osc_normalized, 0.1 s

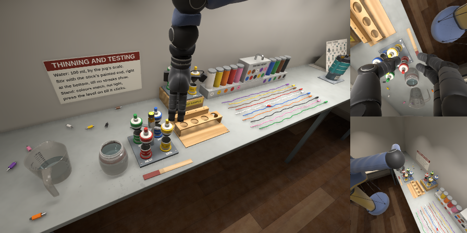R 621 -324 308, 1 -1 -100, -70 72 -1, 40, tips 0 -32 177, 15 31 178, -15 31 178. Base. Camera 280 45 695, 53 -57 -63, -69 -72 7

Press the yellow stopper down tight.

done
